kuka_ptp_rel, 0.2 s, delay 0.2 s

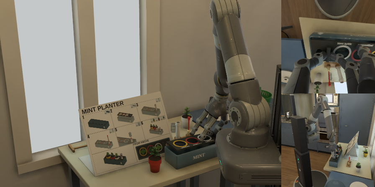R joints 64 27 -25 131 40 29 -168, 120 -421 109, 13 -10 -99, 84 53 6, 5, tips 0 -15 175, 30 95 176, 0 13 177, -30 100 175. Torso joints 824. Base. Camera 407 1479 1060, 2 -93 -37, -100 -2 -1

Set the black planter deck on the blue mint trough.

PTP_REL {A1 0.29, A2 0.01, A3 0.32, A4 -0.05, A5 -0.20, A6 -0.10, A7 0.22}
GRIP(0.0)
